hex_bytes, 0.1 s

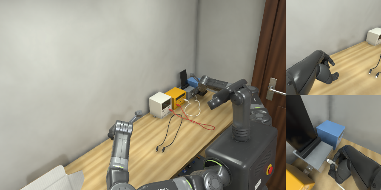R 312 981 1564, -46 88 16, 57 15 81, 1, tips 19 34 107, 18 56 108, 6 45 62, -10 43 56, -22 42 51. L -144 780 906, 21 93 31, 69 9 -72, 14, tips 15 -27 124, 15 -68 125, 6 -43 74, -10 -40 66, -21 -39 60. Base. Camera 1012, -4 52 86, 100 7 0

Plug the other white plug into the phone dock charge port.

80080180487E83E820FFF800800800800800800800800800800800800800800800800800800800800800DA28008008008008008008008008008008008008008008007FF8007FD
